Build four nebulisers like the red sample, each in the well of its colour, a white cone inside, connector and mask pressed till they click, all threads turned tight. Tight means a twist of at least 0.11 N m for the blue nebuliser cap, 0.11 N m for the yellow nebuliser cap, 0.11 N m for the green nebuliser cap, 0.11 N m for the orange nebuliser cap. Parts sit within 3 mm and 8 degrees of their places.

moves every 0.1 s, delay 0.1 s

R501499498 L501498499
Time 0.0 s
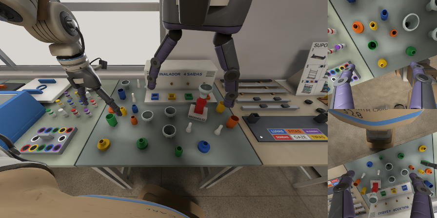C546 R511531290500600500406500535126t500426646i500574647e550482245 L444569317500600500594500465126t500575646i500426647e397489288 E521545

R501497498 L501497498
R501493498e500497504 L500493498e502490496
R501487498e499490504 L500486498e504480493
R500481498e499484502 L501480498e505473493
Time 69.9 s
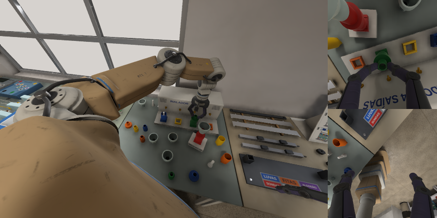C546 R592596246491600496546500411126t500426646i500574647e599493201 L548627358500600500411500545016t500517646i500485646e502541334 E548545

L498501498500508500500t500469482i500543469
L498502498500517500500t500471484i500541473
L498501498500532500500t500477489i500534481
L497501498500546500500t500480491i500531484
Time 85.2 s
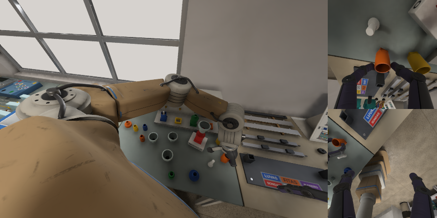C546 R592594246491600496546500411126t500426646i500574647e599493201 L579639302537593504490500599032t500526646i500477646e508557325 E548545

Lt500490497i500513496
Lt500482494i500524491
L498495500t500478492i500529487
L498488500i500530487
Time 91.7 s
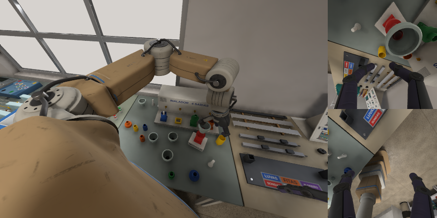C546 R592595246491600496546500411126t500426646i500574647e599493201 L564609318537592510475500597030t500523646i500476647e496531338 E548545

L489523459499503500500
L491533465500503500500
L493537472
L494535479499502500500
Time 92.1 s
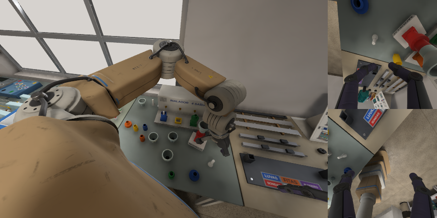C546 R592594246491600496546500411126t500426646i500574647e599493201 L560620301537593508479500598028t500522646i500478647e504539333 E548545

L496527488
L497518495
L498511498
L499506499
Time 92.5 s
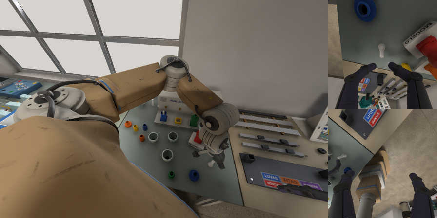C546 R592594246491600496546500411126t500426646i500574647e599493201 L559631297537593507480501598028t500522646i500478647e505546332 E548545

hold
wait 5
L499499500
hold
hold
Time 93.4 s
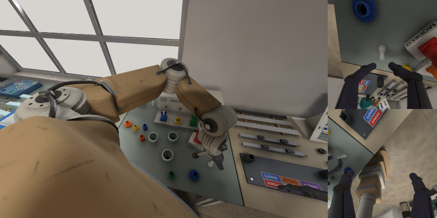C546 R592594246491600496546500411126t500426646i500574647e599493201 L559633297537593507480501598028t500522646i500478647e505547332 E548545

hold
L498502500501500500500
L498505500
L498508499
L498510499500500501500t500495500i500505500
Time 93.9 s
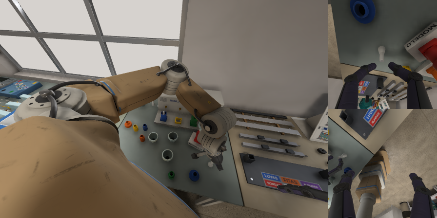C546 R592594246491600496546500411126t500426646i500574647e599493201 L559635297537593508480500598028t500522646i500478647e505549331 E548545

L498508500t500496499i500506499
L499506500t500496500i500504500
Lt500496499i500506498
Lt500501500i500500501
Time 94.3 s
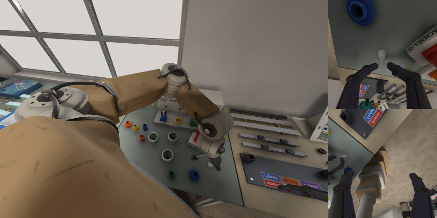C546 R592594246491600496546500411126t500426646i500574647e599493201 L559638297536593508480500598017t500517646i500483646e505551331 E548545

Lt500501500i500499500
Lt500496501i500503501
Lt500496500i500505500
Lt500495500
Lt500495500i500505500
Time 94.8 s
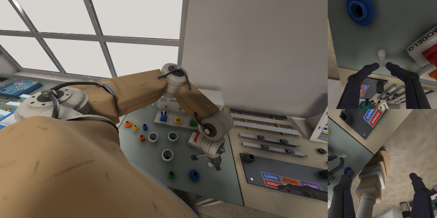C546 R592594246491600496546500411126t500426646i500574647e599493201 L559638297536593508480500598011t500514646i500487647e505551331 E548545

Lt500499499i500502499
Lt500496498i500508497
Lt500492496i500514493
Lt500489495i500516492
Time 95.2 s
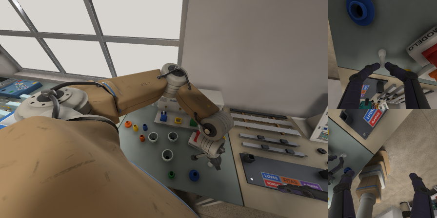C546 R592594246491600496546500411126t500426646i500574647e599493201 L559638297536593508480500598008t500513646i500488647e505551331 E548545

L498496499i500515493
L498489499
L499477500
L500463501e500474504
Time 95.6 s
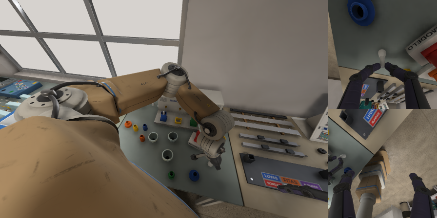C546 R592594246491600496546500411126t500426646i500574647e599493201 L559635297536593508480500598007t500513645i500489646e505548331 E548545

L501457507e497468506
L503457516e492469509
L505462526e486475512
L507469536e481482515
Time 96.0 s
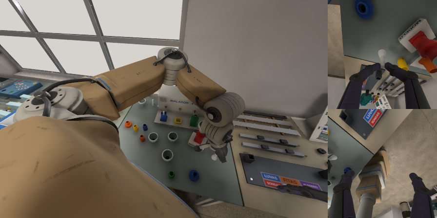C546 R592595246491600496546500411126t500426646i500574647e599493201 L560619302536593508480500598007t500513645i500489646e501536335 E548545

L509475543e480488515
L509483545e481491513
L509491548
L511495551
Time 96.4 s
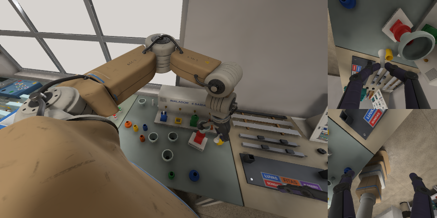C546 R592594246491600496546500411126t500426646i500574647e599493201 L564609321536593507480500598007t500513645i500489646e493530341 E548545

L511499549
L510501549501500499500
L509502546
L507504537
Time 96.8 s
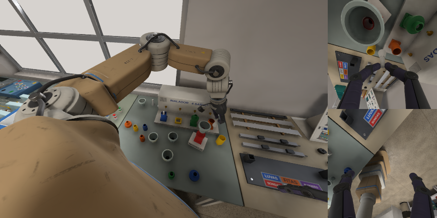C546 R592594246491600496546500411126t500426646i500574647e599493200 L569609343536593507480500598007t500513645i500489646e491532342 E548545

L505507526
L502509513
L500509504
L499506500
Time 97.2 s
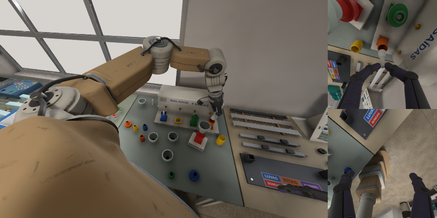C546 R592594246491600496546500411126t500426646i500574647e599493200 L571613353536593507480500598007t500513645i500489646e493535341 E548545

L499503499
hold
hold
hold
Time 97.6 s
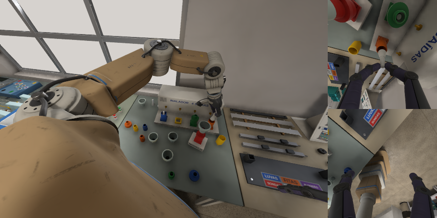C546 R592594246491600496546500411126t500426646i500574647e599493200 L571615353537593508480500598007t500513645i500489646e493535341 E548545

hold
hold
L499498498
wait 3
L499503498
L499507498
L499508499
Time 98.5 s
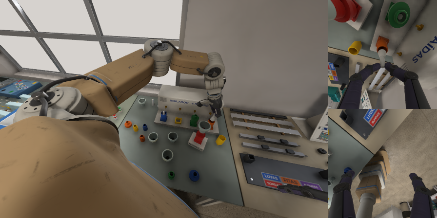C546 R592594246491600496546500411126t500426646i500574647e599493200 L571616352536593508480500598007t500513645i500489646e493537341 E548545

L500507499
L499510499
L499513499
L499514499
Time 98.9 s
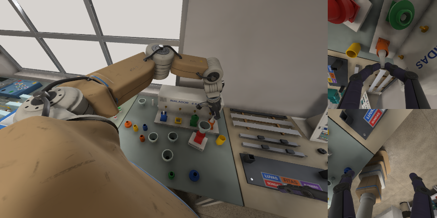C546 R592594246491600496546500411126t500426646i500574647e599493200 L572621352536593508480500598007t500513645i500489646e494540341 E548545

L499515499
L499513499
L498509499
L498506499
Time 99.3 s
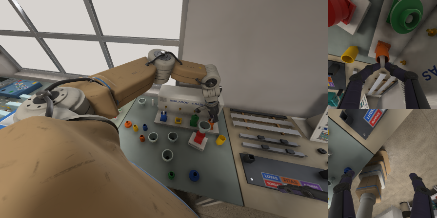C546 R592594246491600496546500411126t500426646i500574647e599493200 L572627352536593508480500598007t500513645i500489646e495543340 E548545

L499503499
hold
hold
hold
